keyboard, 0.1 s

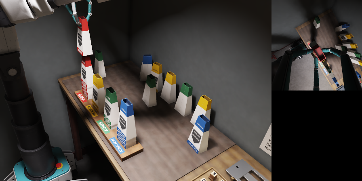R -241 369 1056, 10 98 17, 89 -1 -46, 33, tips 0 -22 199, 22 14 200, -18 8 198. Base. Camera 1616, 2 58 82, 100 -3 0

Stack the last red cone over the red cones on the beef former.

> f7 x15
